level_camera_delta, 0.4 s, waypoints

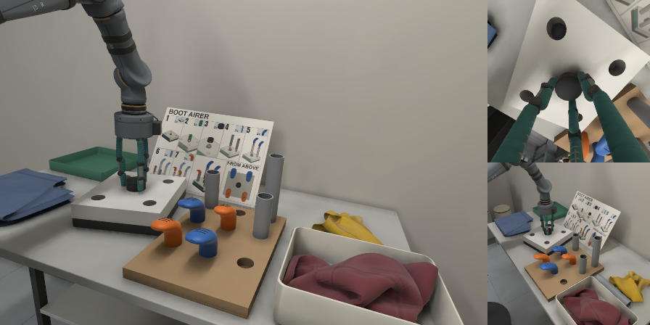R -286 338 800, 0 100 0, 37 0 93, 52. Base. Camera 430, 2 30 95, 100 -8 0

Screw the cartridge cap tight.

R501500500498599498492 B500500500
